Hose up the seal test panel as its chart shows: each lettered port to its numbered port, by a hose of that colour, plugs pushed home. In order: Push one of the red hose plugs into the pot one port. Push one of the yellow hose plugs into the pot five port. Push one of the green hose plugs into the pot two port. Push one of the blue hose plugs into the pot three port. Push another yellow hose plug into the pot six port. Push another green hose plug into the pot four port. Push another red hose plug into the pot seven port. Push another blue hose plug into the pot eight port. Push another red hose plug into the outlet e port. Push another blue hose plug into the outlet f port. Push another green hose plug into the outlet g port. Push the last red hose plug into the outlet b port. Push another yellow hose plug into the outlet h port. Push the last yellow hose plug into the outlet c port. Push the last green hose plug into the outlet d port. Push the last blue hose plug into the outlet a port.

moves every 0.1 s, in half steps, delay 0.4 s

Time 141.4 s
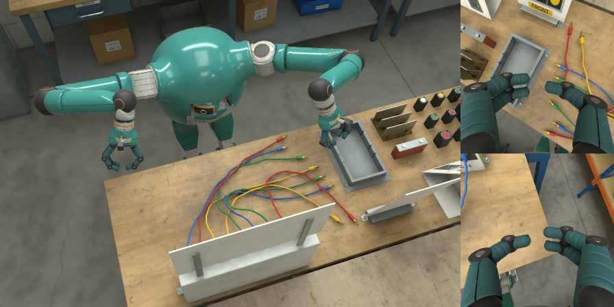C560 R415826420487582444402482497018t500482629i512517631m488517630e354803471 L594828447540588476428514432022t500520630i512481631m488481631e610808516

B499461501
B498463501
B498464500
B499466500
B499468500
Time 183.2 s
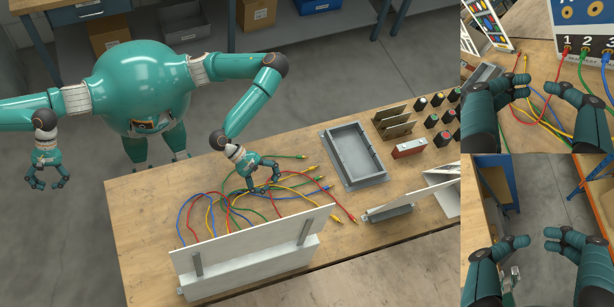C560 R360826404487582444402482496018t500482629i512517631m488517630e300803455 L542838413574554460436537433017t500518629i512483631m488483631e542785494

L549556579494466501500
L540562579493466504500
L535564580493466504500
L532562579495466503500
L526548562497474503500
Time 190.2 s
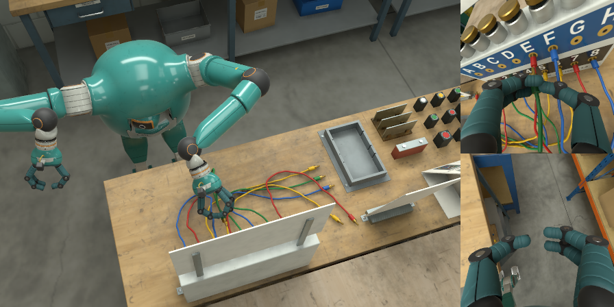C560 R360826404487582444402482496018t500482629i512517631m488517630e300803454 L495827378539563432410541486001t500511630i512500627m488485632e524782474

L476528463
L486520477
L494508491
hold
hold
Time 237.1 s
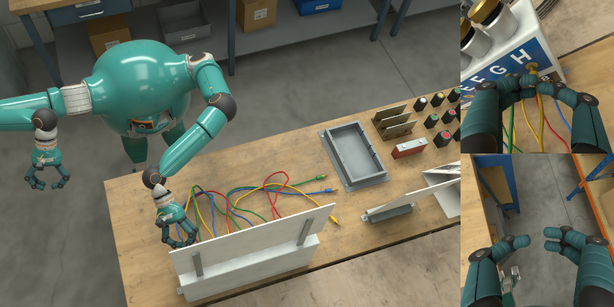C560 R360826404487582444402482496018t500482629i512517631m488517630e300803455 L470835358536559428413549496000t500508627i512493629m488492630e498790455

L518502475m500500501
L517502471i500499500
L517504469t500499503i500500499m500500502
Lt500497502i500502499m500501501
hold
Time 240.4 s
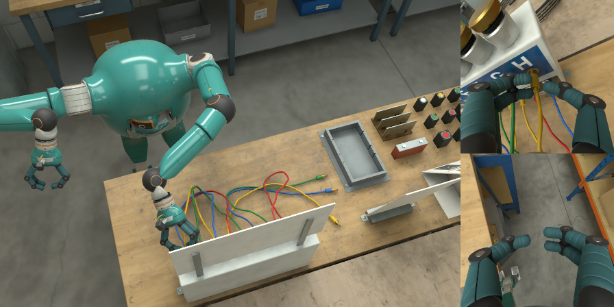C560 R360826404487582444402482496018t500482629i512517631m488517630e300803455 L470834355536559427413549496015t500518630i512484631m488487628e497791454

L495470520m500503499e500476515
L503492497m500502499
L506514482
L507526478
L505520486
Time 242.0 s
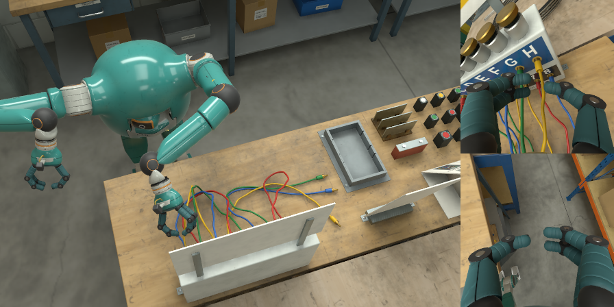C560 R360826404487582444402482496018t500482629i512517631m488517630e300803455 L468827367536558427413548495018t500518629i512484631m488483631e501783460

L609508530497492505500e577508551
L608510528497492505500e573514552
L606508529497490505500
L608510528499490502500
L606508529499492502500
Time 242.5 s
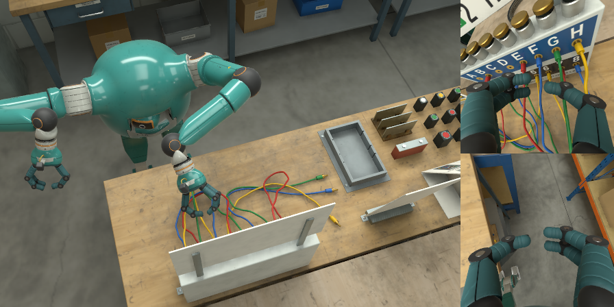C560 R361826404487582444402482496018t500482629i512517631m488517630e300803455 L489822380541558429411544484018t500518629i512484631m488483631e519779473

L606508529497492505500
L609508530497490505500e549522562
L608508528497490505500e542522562
L606508529497492503500e537524559
L606510529497492503500
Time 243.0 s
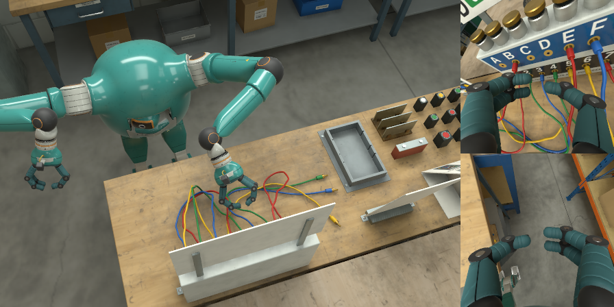C560 R360826404487582444402482496018t500482629i512517631m488517630e300803455 L518824388544557431412540477018t500518629i512484631m488483631e537784488

L606512527497490505500
L605518523495490505500
L600534512495490505500
L596554503497490505500
L583570494497490505500e508520498
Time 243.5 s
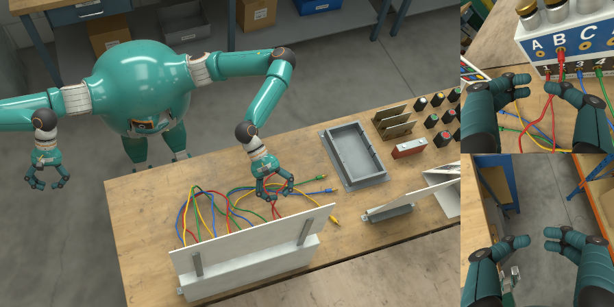C560 R360826404487582444402482496018t500482629i512517631m488517630e300803455 L547826396548557433412536468018t500518629i512484631m488483631e549791504

L573580486495490503500e504520484
L565586481495490503500e501520473
L565590480497490503500
L563584480497492503500
L559582481497492505500
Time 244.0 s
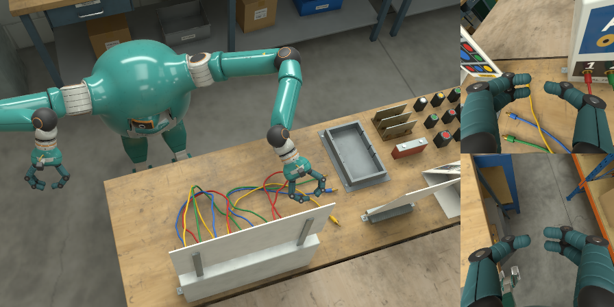C560 R360826404487582444402482496018t500482629i512517631m488517630e300803455 L574838399551558436414530459018t500518629i512484631m488483631e554798510

L546564484497494503500
L532544490499496502500
L517522496498498500500
hold
hold
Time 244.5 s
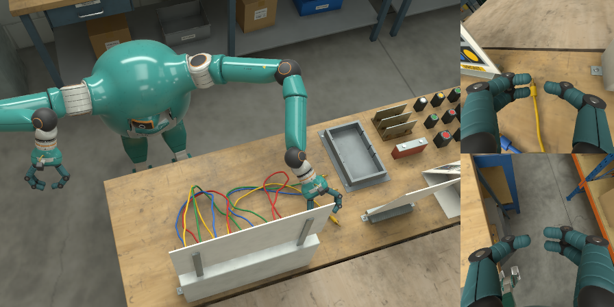C560 R360826404487582444402482496018t500482629i512517631m488517630e300803455 L591861394554558438417526451018t500518629i512484631m488483631e554805501

hold
L500510506500504500500t500502500i500497500m500498500
L499522513500510500500
L501526514500510500500i500498500
L502522510500506500500
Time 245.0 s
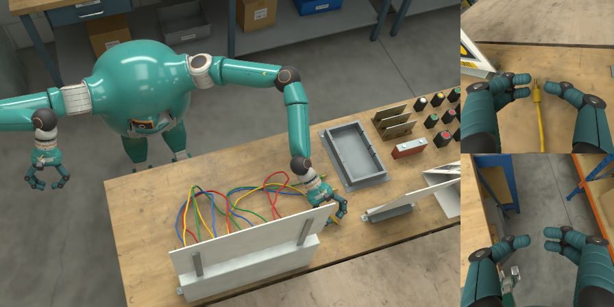C560 R360826404487582444402482496018t500482629i512517631m488517630e300803455 L595867393555557439417525449018t500518629i512484631m488483631e554808498

L499522504
L498520500
L500512498
hold
Lt500501501
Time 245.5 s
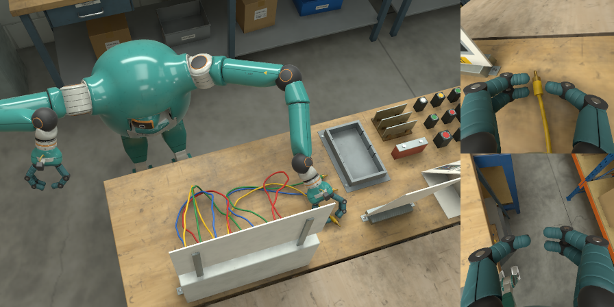C560 R360826404487582444402482496018t500482629i512517631m488517630e300803455 L596872395551557436415525454022t500520629i512481631m488481631e555810501

hold
Lt500496501i500505500m500504500
L502504500t500495501m500505500
L502502500i500505500m500505500
Lt500496500i500505500m500505500
L502500500i500505500m500505500
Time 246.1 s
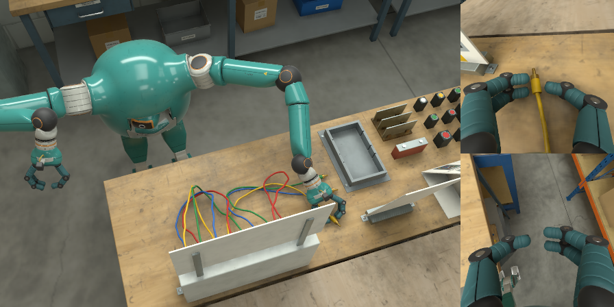C560 R360826404487582444402482496018t500482629i512517631m488517630e300803455 L595873395550557435414524454021t500519629i512481631m488481631e555811501

Lt500497500i500505500m500505500
Lt500502500i500506500m500500499
Li500506499m500499499
Lt500497497i500502498m500504498
Lt500489493i500506495m500510495
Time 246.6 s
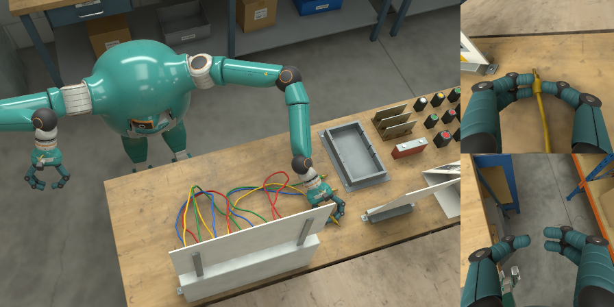C560 R360826404487582444402482496018t500482629i512517631m488517630e300803455 L595873395551557436414525454008t500514630i512489631m488487631e555811501

Lt500483490i500509493m500514493
Lt500487492i500507495
Lt500491495i500501500m500512495
Lt500494496i500498502m500512494
L500500500
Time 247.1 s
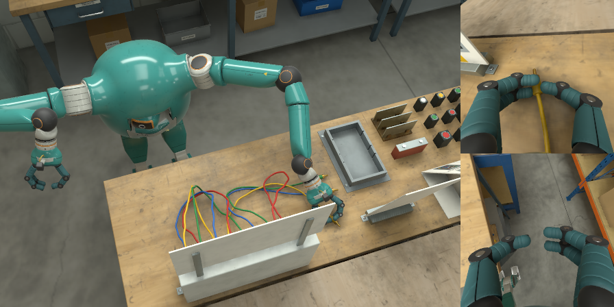C560 R360826404487582444402482496018t500482629i512517631m488517630e300803455 L595873395551557436415525454004t500513629i512496628m488487631e555811500

L500496500
L500492500t500492495i500501500m500513494
L500472500
L499450502500502500500e497474513
L494426510502504500500
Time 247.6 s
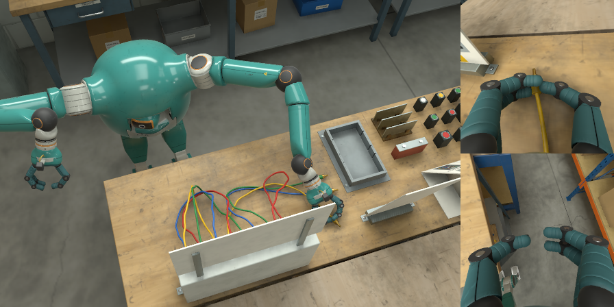C560 R360826404487582444402482496018t500482629i512517631m488517630e300803455 L595873395551557436415525454002t500512629i512499627m488486631e555811500

L488408517503508497500
L485396520505510497500
L481394521507512496500
L469396522507512496500t500492495
L454402522507514494500t500491495m500513493
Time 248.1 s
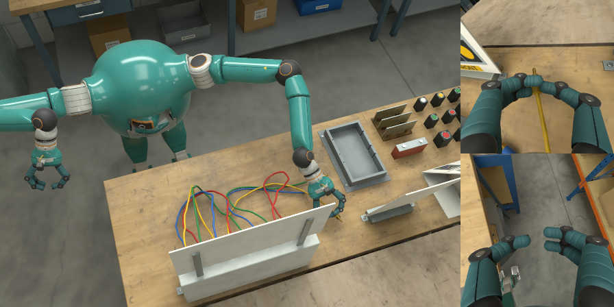C560 R360826404487582444402482496018t500482629i512517631m488517630e300803455 L594861396550557435414526456001t500512629i512500627m488486632e555806504

L435416519509516494500t500489494i500502499m500515492e494476526
L419430514511518493500t500487492i500503498m500516491
L405450501509516494500t500486490i500504497m500518489
L398470487509514494500t500485489i500505497m500519488
L396490471507510494500m500520488
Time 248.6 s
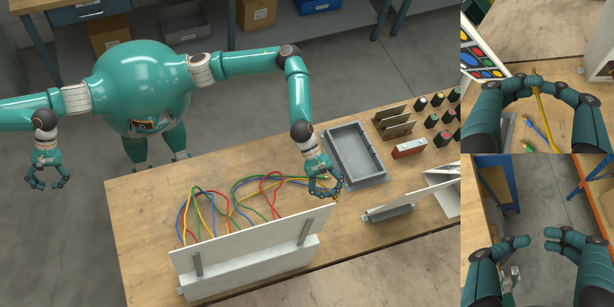C560 R360826404487582444402482496018t500482629i512517631m488517630e300803455 L585833402545559433411532468001t500512630i512500627m488487632e555800515

L396502462505508497500t500488492i500502499m500517490e479472450
L397512458504508499500t500492495i500499501m500514492e474470445
L397512458503508497500t500493495i500498501m500513493
L403516458505508497500
L411516458504508499500
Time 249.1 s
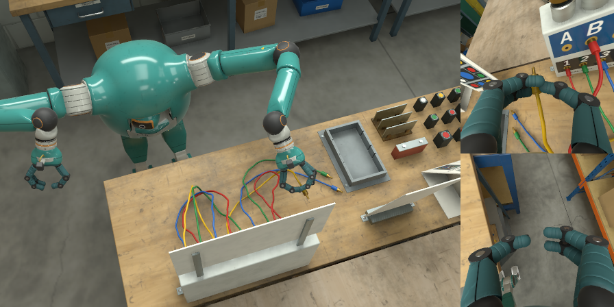C560 R360826404487582444402482496018t500482629i512517631m488517630e300803454 L559824399540561432410539482000t500511630i512502626m488486632e553794513

L430522458502506500500
L449526459
L467530459e471496452
L476528463
L483520475500500500500
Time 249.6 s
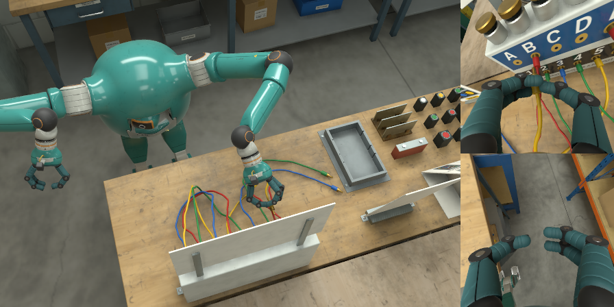C560 R360826404487582444402482496018t500482629i512517631m488517630e300803454 L533828388536563431409541490001t500511630i512500627m488486632e545788497

hold
hold
hold
hold
hold
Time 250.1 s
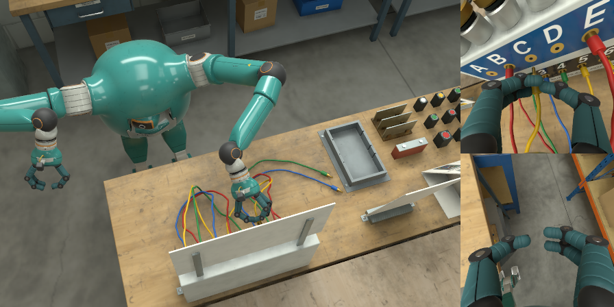C560 R360826404487582444402482496018t500482629i512517631m488517630e300803455 L526835379536563432410542491001t500511630i512500627m488486632e538788485

hold
L505498488502498501500
L509496479504498501500
L507498478504498501500
L504500483
L504500484t500493496m500514492
L503500487
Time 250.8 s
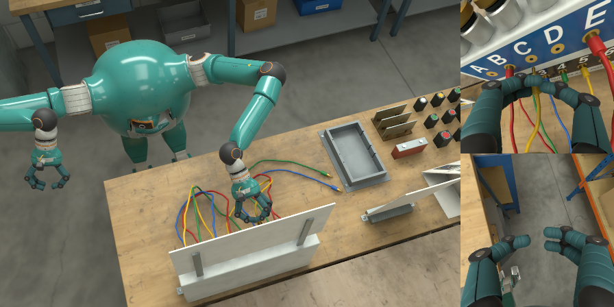C560 R360826404487582444402482496018t500482629i512517631m488517630e300803455 L527834378536564432409541491001t500511630i512500627m488486632e538788484

L502500491
Lt500491494i500501499m500515491
Lt500489493i500502498m500516490
Lt500487491i500504497m500517489
Lt500485490i500505497m500519488
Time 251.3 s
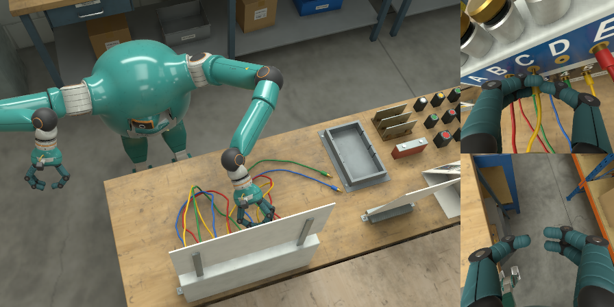C560 R360826404487582444402482496018t500482629i512517631m488517630e300803455 L528834374537565434409541491001t500512630i512500627m488487632e536789481

L503498489t500483488i500506496m500521487
L506500482
L507500478t500482487i500506496m500522486
L505498478t500482488
L506498476
L506498476
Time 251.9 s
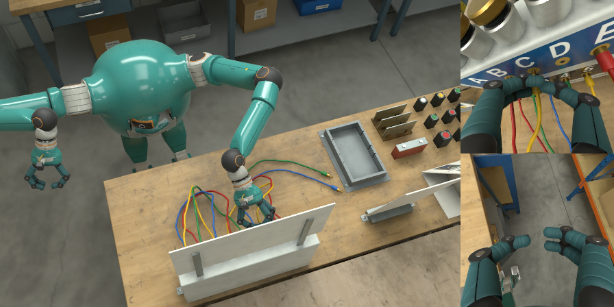C560 R360826405487582444402482496018t500482629i512517631m488517630e300803455 L528834372536565434409541490000t500511630i512502626m488486631e535789480

L505498478t500482487i500505497m500520490
L505498478
hold
L505498480
hold
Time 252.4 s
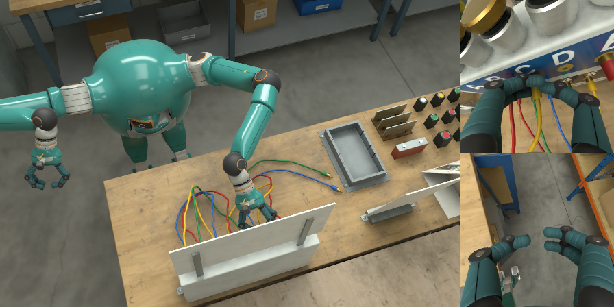C560 R360826405487582444402482496018t500482629i512517631m488517630e300803455 L529835370537566434409541490000t500511629i512503626m488487631e534790478

hold
hold
L501500489t500490494i500502498m500511495
L501500496t500500499i500499500m500501500
L501500498t500502500i500498500m500499500
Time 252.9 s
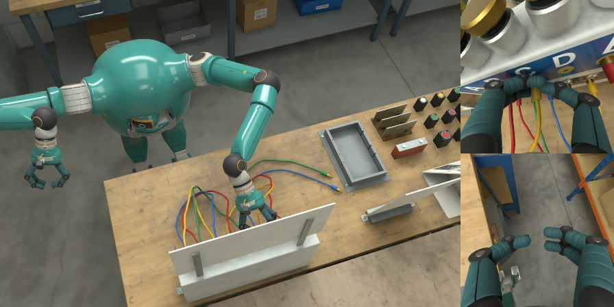C560 R360826405487582443402482496018t500482629i512517631m488517630e300803455 L529835369537565434409541490000t500510629i512503625m488487632e534790477

L500500500t500503500i500497500m500497500
L497500511499506494500t500504500i500495501m500496500
L493500522495510489500t500507501i500486502m500494499
L493500529495512487500t500505501i500485504
L492500527495510489500i500487504m500500499
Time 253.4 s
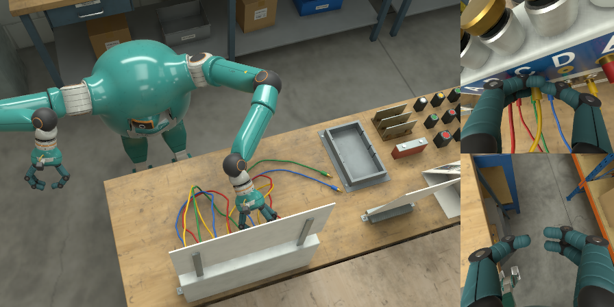C560 R360826404487582444402482496018t500482629i512517631m488517630e300803455 L529835369537565433409541490001t500512629i512503625m488485632e534790478

L494502516497506495500i500492503m500503499
hold
Li500498501
hold
Lt500494500i500503501m500504500
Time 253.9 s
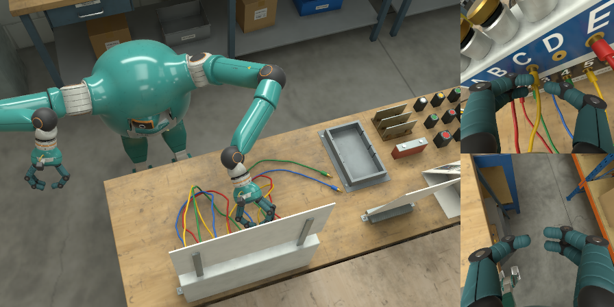C560 R360826404487582444402482496018t500482629i512517631m488517630e300803455 L528835375537559428413549496018t500518630i512486629m488480631e538789483

L500498500i500504500m500505500
Li500505500m500505500
Lt500501499i500501500m500501500
Lt500497497i500504498m500503498
Lt500498500i500502500m500502500
Lt500496498i500504498m500504498
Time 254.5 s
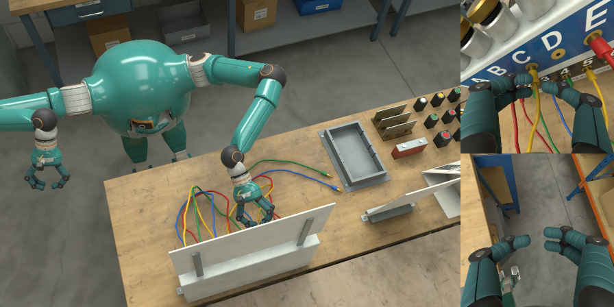C560 R360826404487582444402482496018t500482629i512517631m488517630e300803455 L527835375536559428413549496010t500514630i512487630m488486631e539790484

Lt500491494i500508496m500509496
Lt500499500i500501500m500501500
L500500500t500495498i500504499m500504498
Lt500504504i500496503m500498502e496492501
Lt500505504
L500498498t500506504m500498502
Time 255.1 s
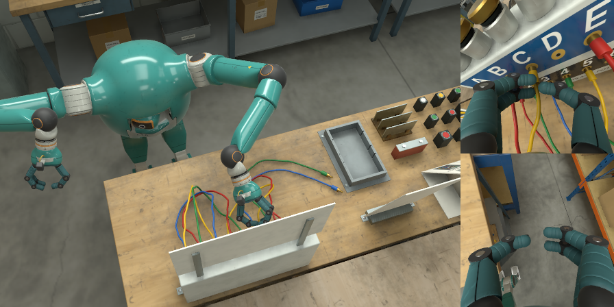C560 R360826404487582444402482496018t500482629i512517631m488517630e300803455 L527835375536559428413549496000t500509627i512492628m488491629e539789484

L502500493t500502501
L505500488
L505500486t500499499
L504498483m500499501
L503498481t500498499
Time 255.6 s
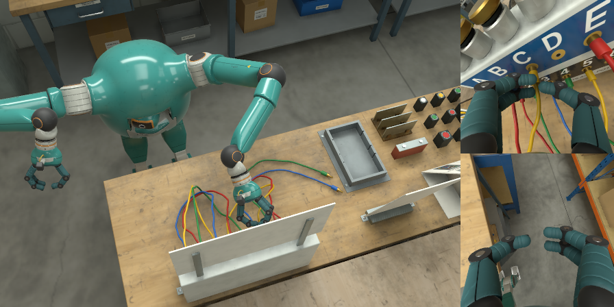C560 R360826404487582444402482496018t500482629i512517631m488517630e300803455 L527834375536559428413549496004t500512630i512491630m488490631e538788484

L505498480
L503498481m500498503
L505498478t500498499m500497503
Lt500496498i500502499m500499502
Lt500493497i500505498m500501502
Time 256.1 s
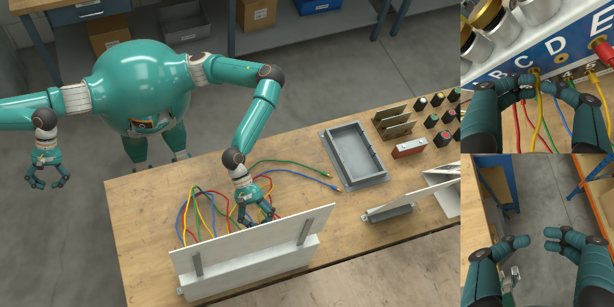C560 R360826405487582444402482496018t500482629i512517631m488517630e300803455 L528834373537559428413549496005t500513630i512490630m488491628e537789482

Lt500490495i500507497m500504501
Lt500489494i500507496m500505500
Li500504497
L503498487t500493496i500498500m500501502
L501500496t500500499i500490503m500495504
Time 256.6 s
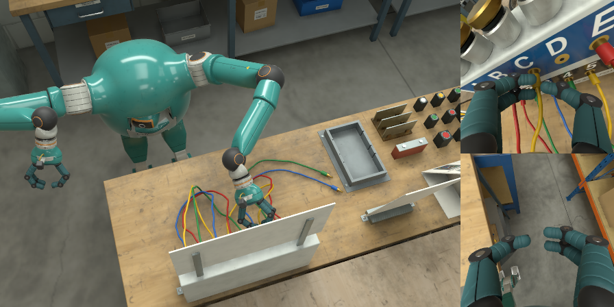C560 R360826405487582443402482496018t500482629i512517631m488517630e300803455 L529834373536559428413549496004t500513629i512492630m488491626e537789482

L501500498t500505501i500486504m500492505
L502500500t500507501m500491505
Li500493502m500489506
L502500501t500502500m500490505
L498494515m500490505
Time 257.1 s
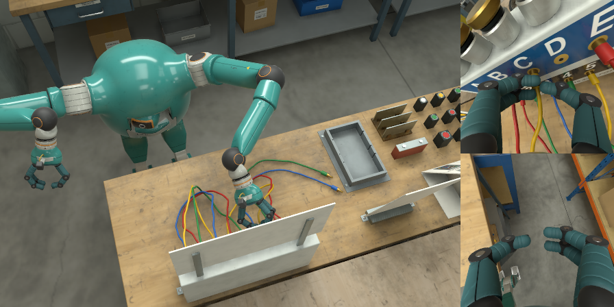C560 R360826405487582444402482496018t500482629i512517631m488517630e300803455 L528835373536559428413549496002t500512629i512495627m488492626e537789482

L494484534m500498501
L499468552498494500500m500502499
L511462559497486503500m500504498
L531474566495478505500
L552496569494472508500e526500553
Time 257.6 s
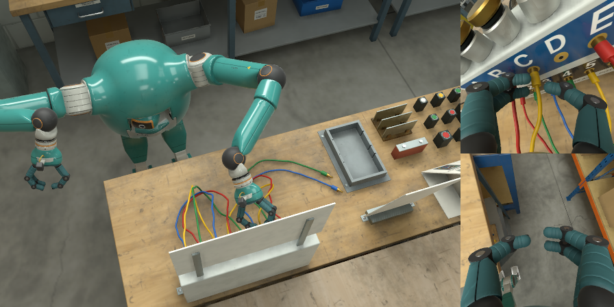C560 R360826404487582444402482496018t500482629i512517631m488517630e300803455 L528834374536559428413549496019t500518629i512483631m488480632e538789484

L566520566492470508500e527510549
L573538560492470508500
L574546558494470508500
L576546557493470506500
L574544558493470506500
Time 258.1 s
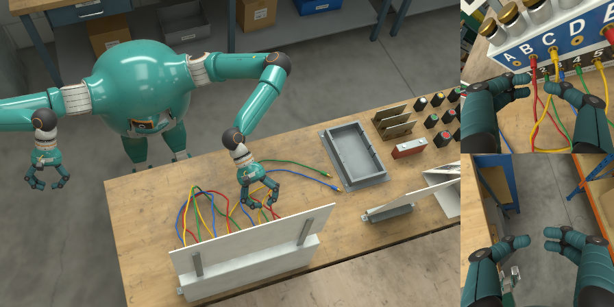C560 R360826404487582444402482496018t500482629i512517631m488517630e300803455 L534828391544557431413545481018t500518629i512483631m488483630e544787496

L574546558494470508500
L572546556494472508500
L570548559493476506500e516522546
L570550559495480503500
L568552559495482503500
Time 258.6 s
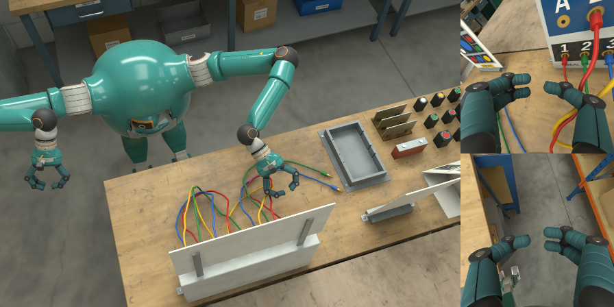C560 R360826404487582444402482496018t500482629i512517631m488517630e300803455 L554839407558556441419537455018t500518629i512483631m488483630e552794508

L568554559497484505500
L568552559497484505500
L566552558497484503500
L561548553497486503500
L550538543497488503500
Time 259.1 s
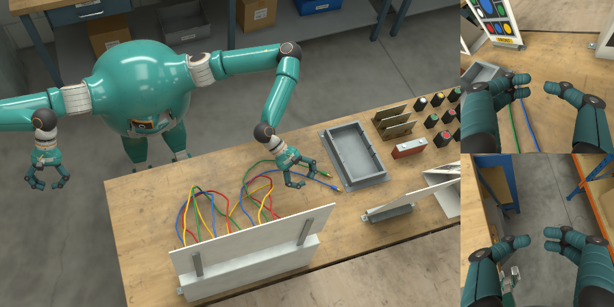C560 R360826404487582444402482496018t500482629i512517631m488517630e300803455 L574852423567556451429530436018t500518629i512483631m488483630e556802521

L534526531497490503500
L516514515
hold
L500500500
hold
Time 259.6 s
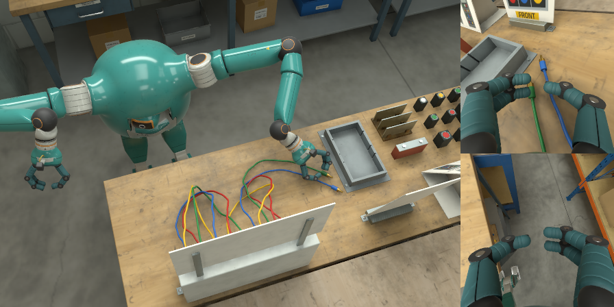C560 R360826404487582444402482496018t500482629i512517631m488517630e300803455 L590865438571557459437525427018t500518629i512483631m488483630e558808532

L500500500t500502500i500498500m500498500
L500508502498494500500
L501518504494488501500
L503522503495488503500
L502522501497490503500
L500522502
